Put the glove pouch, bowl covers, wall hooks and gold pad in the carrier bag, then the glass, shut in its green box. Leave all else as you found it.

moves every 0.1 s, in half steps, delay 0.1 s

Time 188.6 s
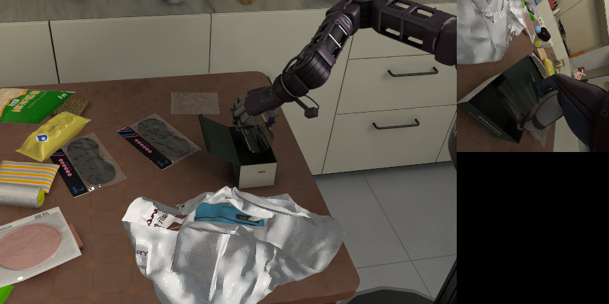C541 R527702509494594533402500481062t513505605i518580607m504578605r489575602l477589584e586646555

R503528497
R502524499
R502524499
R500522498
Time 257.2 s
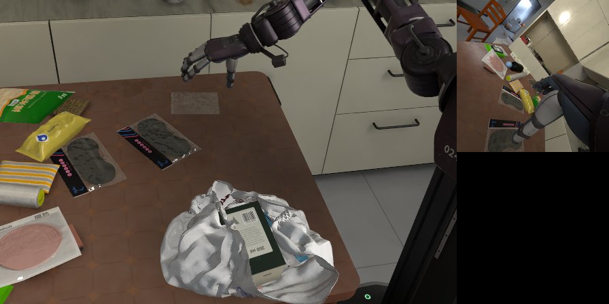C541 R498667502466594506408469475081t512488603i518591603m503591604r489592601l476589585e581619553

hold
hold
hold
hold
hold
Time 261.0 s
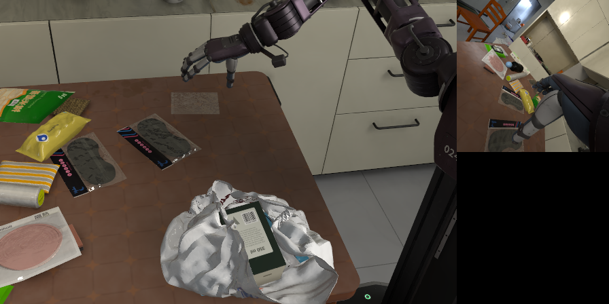C541 R498667502466594506408469475081t512488603i518591603m503591604r489592601l476589585e581619553

hold
hold
hold
hold
hold
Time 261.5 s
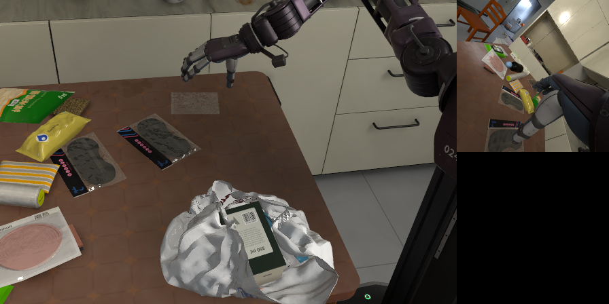C541 R498667502466594506408469475081t512488603i518591603m503591604r489592601l476589585e581619553

hold
hold
hold
hold
hold
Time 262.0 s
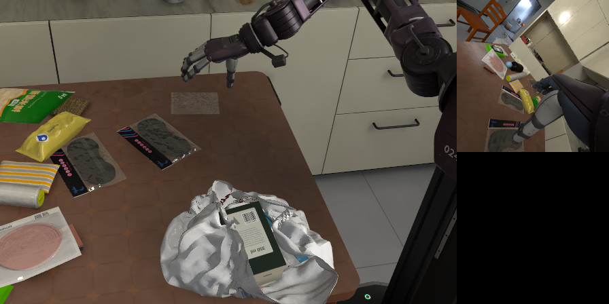C541 R498667502466594506408469475081t512488603i518591603m503591604r489592601l476589585e581619553

hold
hold
hold
hold
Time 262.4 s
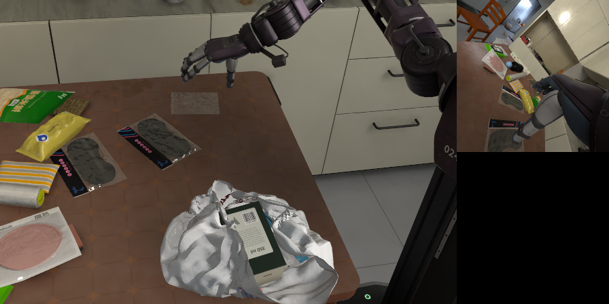C541 R498667502466594506408469475081t512488603i518591603m503591604r489592601l476589585e581619553

hold
hold
hold
hold
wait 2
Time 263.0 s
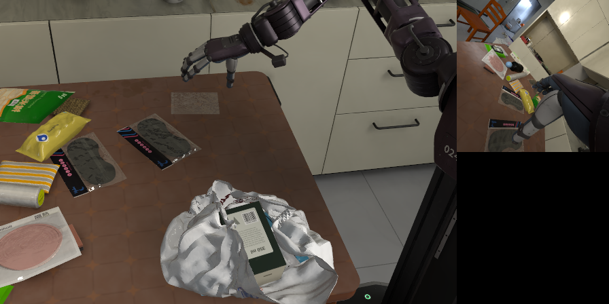C541 R498667502466594506408469475081t512488603i518591603m503591604r489592601l476589585e581619553

hold
hold
hold
hold
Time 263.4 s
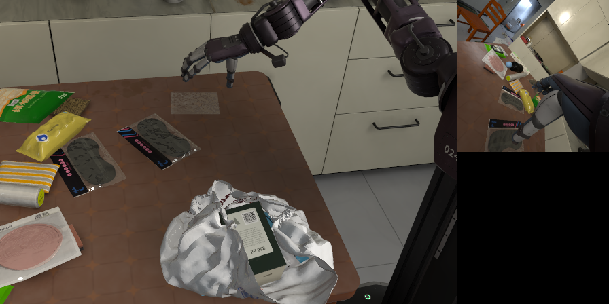C541 R498667502466594506408469475081t512488603i518591603m503591604r489592601l476589585e581619553

hold
hold
hold
hold
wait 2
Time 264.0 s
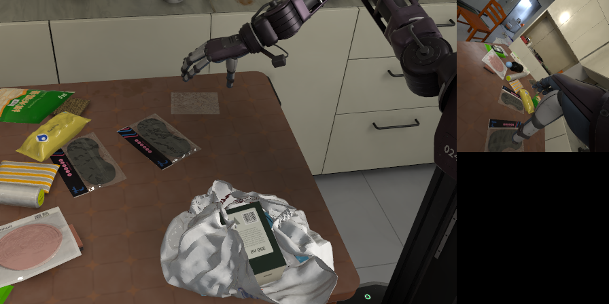C541 R498667502466594506408469475081t512488603i518591603m503591604r489592601l476589585e581619553

hold
hold
hold
hold
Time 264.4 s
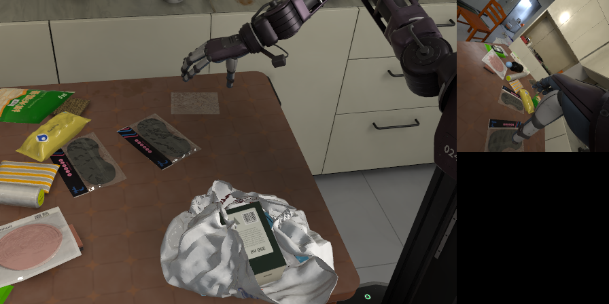C541 R498667502466594506408469475081t512488603i518591603m503591604r489592601l476589585e581619553

hold
hold
hold
hold
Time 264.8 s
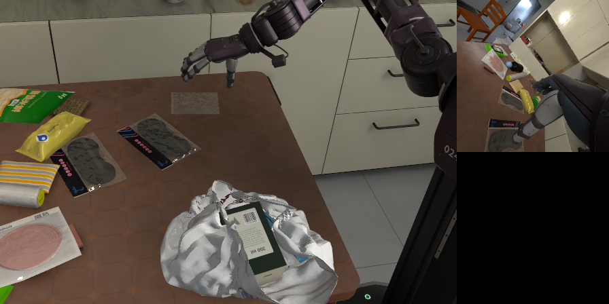C541 R498667502466594506408469475081t512488603i518591603m503591604r489592601l476589585e581619553

hold
hold
hold
hold
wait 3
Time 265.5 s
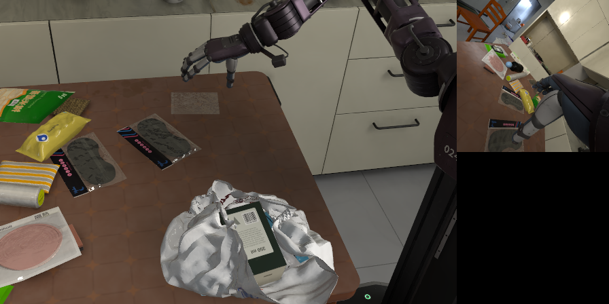C541 R498667502466594506408469475081t512488603i518591603m503591604r489592601l476589585e581619553

hold
hold
hold
hold
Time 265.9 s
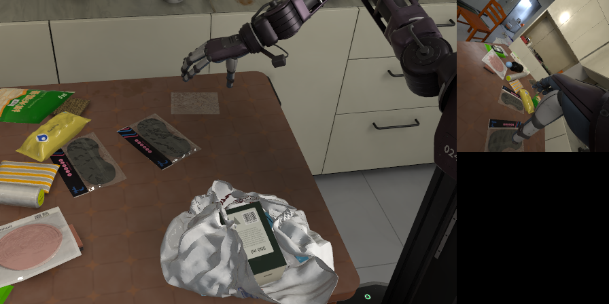C541 R498667502466594506408469475081t512488603i518591603m503591604r489592601l476589585e581619553

hold
hold
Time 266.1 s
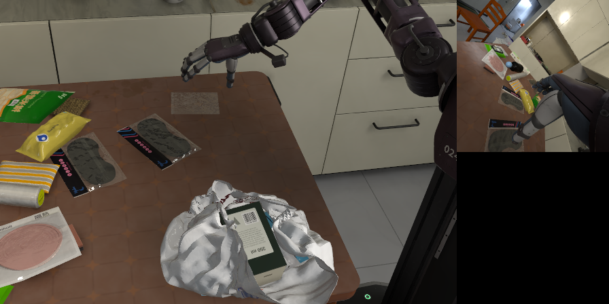C541 R498667502466594506408469475081t512488603i518591603m503591604r489592601l476589585e581619553

hold
hold
hold
hold
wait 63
done
